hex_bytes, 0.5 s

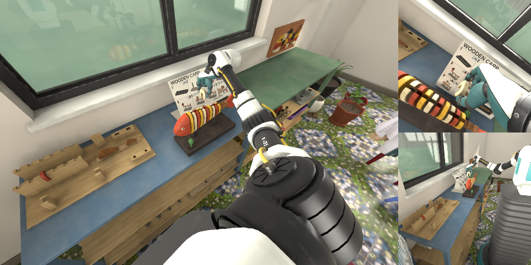R 21 479 681, -10 99 -10, -68 0 73, 23, tips 15 19 124, 16 71 125, 7 45 62, -10 42 56, -22 42 51. Base. Head -43 49. Camera 739, 0 76 65, 100 0 0

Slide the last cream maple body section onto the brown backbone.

8097F47F6800800800E968008008008008008008008008007F980E7F78008008007606246E8800800
